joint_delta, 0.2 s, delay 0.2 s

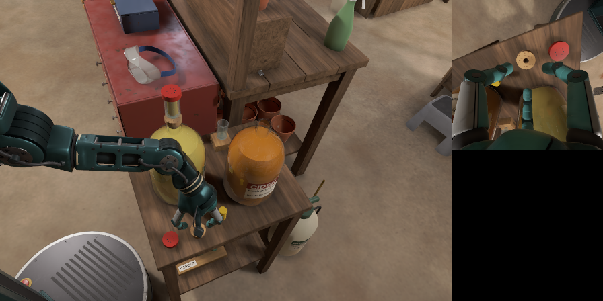R joints 49 11 68 -28 -47 -134, 321 -329 799, 0 0 -100, -15 99 0, 58, tips 0 -37 153, 32 19 153, -32 19 153. Torso joints 811. Base. Camera 33 -540 1559, 54 28 -79, 55 -83 8

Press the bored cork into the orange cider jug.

R530501498501504492501i500501500m500501500 B504500510
